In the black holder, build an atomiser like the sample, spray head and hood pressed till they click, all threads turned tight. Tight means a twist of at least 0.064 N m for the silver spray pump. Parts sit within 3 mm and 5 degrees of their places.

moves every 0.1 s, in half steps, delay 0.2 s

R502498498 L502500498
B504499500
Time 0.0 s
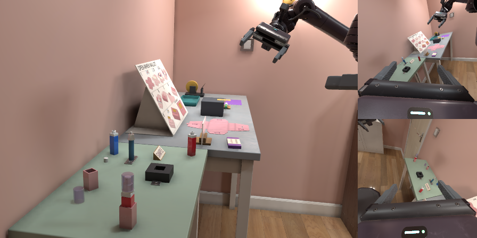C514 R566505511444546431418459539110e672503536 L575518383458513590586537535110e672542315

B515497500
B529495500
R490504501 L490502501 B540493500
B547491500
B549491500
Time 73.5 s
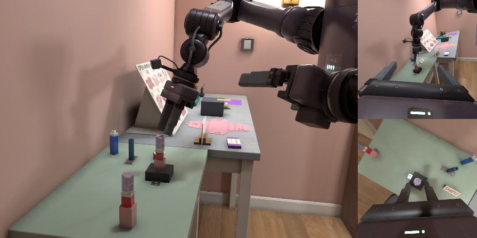C514 R495554451466593485458500591037e546468527 L540518384458513590586537535110e638541317

R551464512502500496500
R535480508
R516492503
R506498502
hold
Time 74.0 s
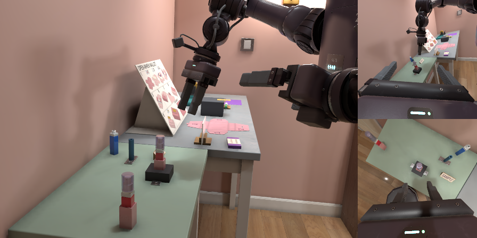C514 R508542454468594485458500591050e554465532 L541518384458513590586537535110e638541317

hold
hold
hold
hold
hold
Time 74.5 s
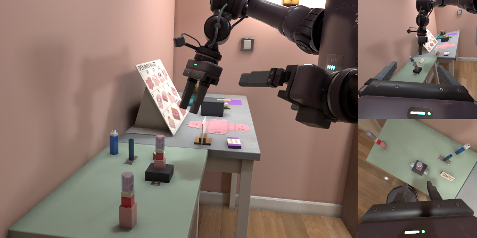C514 R509542454468594486458500591050e554465533 L540518384458513590586537535110e638541317

hold
hold
hold
hold
hold
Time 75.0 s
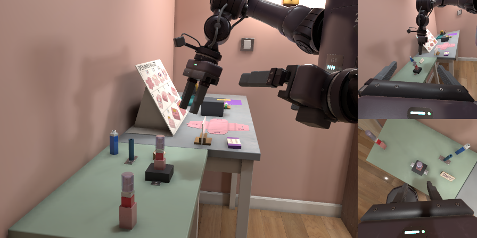C514 R509542454468594486458500591050e554465533 L540518384458513590586537535110e638541317

done
